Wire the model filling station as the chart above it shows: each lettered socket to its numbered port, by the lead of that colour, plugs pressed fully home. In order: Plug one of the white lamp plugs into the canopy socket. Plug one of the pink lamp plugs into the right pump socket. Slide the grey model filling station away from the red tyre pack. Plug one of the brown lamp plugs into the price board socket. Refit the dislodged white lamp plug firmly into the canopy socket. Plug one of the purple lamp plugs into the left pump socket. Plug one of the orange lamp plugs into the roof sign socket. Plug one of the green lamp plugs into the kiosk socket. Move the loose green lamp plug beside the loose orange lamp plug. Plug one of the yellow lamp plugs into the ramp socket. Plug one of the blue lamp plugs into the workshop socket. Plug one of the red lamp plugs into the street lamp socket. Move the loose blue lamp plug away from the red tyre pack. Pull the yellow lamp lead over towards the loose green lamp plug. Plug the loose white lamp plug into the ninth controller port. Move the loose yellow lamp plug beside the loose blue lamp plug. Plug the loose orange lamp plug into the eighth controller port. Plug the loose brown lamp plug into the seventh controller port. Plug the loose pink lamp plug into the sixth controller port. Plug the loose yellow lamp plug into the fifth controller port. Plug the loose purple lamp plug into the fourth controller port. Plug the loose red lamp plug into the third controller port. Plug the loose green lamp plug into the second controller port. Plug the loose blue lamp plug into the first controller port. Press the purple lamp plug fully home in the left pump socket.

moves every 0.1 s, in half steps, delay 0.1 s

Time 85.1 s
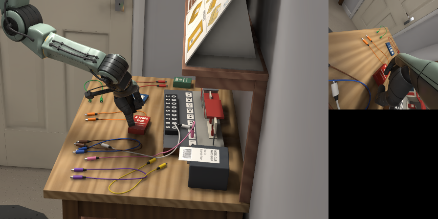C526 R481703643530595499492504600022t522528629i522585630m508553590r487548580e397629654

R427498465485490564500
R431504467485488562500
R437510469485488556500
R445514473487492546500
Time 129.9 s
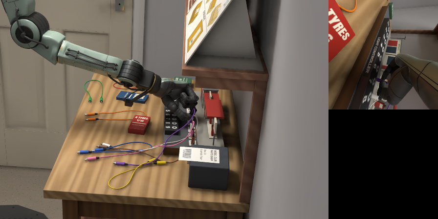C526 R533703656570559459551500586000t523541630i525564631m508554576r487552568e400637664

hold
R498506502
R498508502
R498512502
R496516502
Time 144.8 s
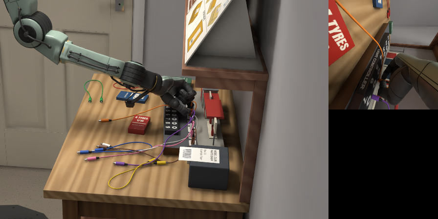C526 R533704668577559475531500595000t522542630i525565632m508553580r486550571e403637664

R498508500t503520489i504480486m500501497
R498508498t504522487i504478484
Ri505477483r500501499
Rm500500499
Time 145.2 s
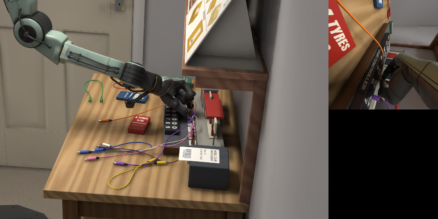C526 R533704668577559475531500595000t521542629i525565633m508554576r486551568e403637664

R498508500
hold
hold
hold
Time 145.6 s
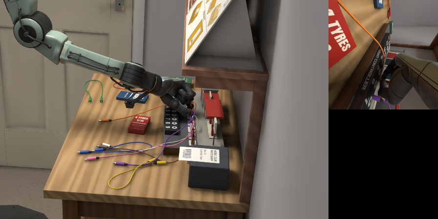C526 R533704668577559475531500595000t521542629i525565633m509554576r486552568e403637664

R498506498
R498508498
R498510498
R496514498
R496518498
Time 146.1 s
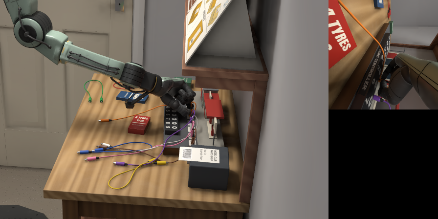C526 R533704668577558475531500595000t521542629i525565633m509554576r486552568e403637664

R496520498
R494522498
R496518498
hold
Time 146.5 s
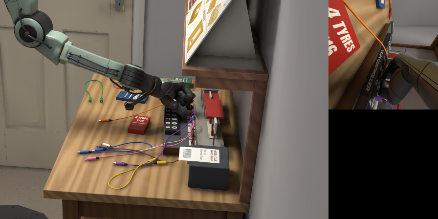C526 R533706668577558475531500595000t520543629i524565633m509554576r486552568e404636664

hold
R498506500500500500500t504519489i504481486m500500501r500499501
R502500500t503507495i502496494m500499506r500498505
Rt502492498i499513497m499499510r500499506
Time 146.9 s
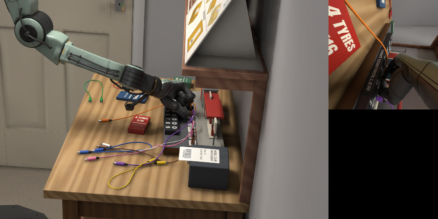C526 R533706668577558475531500595000t521543629i525565633m509554576r486551568e404636664

R500500500t501486501i497518499m499501509r500497509
R494492502t501485502i497520500m500500507r500498508
R490486504t500490502i498510500m500499505
R484482506t500497499i500503499
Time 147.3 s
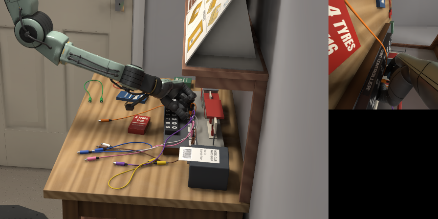C526 R533706668577558475531500595018t522531629i523582631m508554587r486548577e403637664

R480478506i500499500
R478472506
R472470511
R464474517502498504500
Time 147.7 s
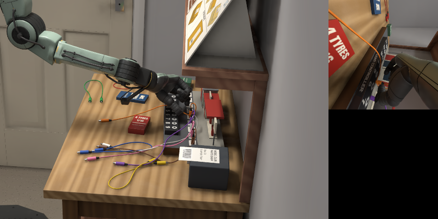C526 R528701669577558475531500595021t522528628i522585630m508552590r486548580e396639665

R456482523504496510500
R443486533506490522500
R427488543509486534500
R415490554511484542500
